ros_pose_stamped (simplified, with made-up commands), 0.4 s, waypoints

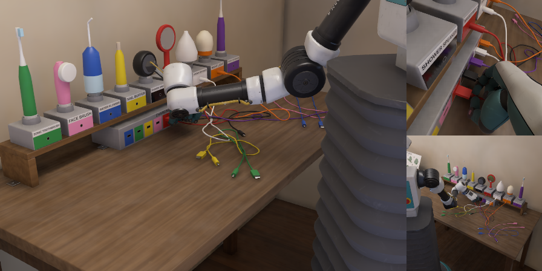R 434 -527 21, 32 -26 -91, -64 -76 -1, 0, tips 16 37 105, 19 54 107, 7 44 66, -10 42 60, -21 40 55. Base. Camera 469 827 533, -8 -92 -38, -100 9 -1
pose: {position: {x: 0.4338, y: -0.5270, z: 0.0209}, orientation: {x: 0.918, y: -0.336, z: 0.200, w: 0.070}}
gripper: {position: 0.0000}
thumb: {thumb_x: 0.0155, thumb_y: 0.0373, thumb_z: 0.1047}
index: {index_x: 0.0190, index_y: 0.0545, index_z: 0.1069}
middle: {middle_x: 0.0065, middle_y: 0.0443, middle_z: 0.0665}
ring: {ring_x: -0.0099, ring_y: 0.0416, ring_z: 0.0604}
little: {little_x: -0.0213, little_y: 0.0396, little_z: 0.0551}
base: {forward: 0.0000, left: 0.0000, turn_left: 0.000}

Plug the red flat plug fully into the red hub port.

pose: {position: {x: 0.4217, y: -0.5174, z: 0.0426}, orientation: {x: 0.918, y: -0.335, z: 0.199, w: 0.070}}
gripper: {position: 0.0058}
thumb: {thumb_x: 0.0179, thumb_y: 0.0331, thumb_z: 0.1063}
index: {index_x: 0.0175, index_y: 0.0614, index_z: 0.1074}
middle: {middle_x: 0.0065, middle_y: 0.0432, middle_z: 0.0746}
ring: {ring_x: -0.0099, ring_y: 0.0402, ring_z: 0.0656}
little: {little_x: -0.0214, little_y: 0.0395, little_z: 0.0579}
base: {forward: 0.0001, left: -0.0001, turn_left: 0.000}
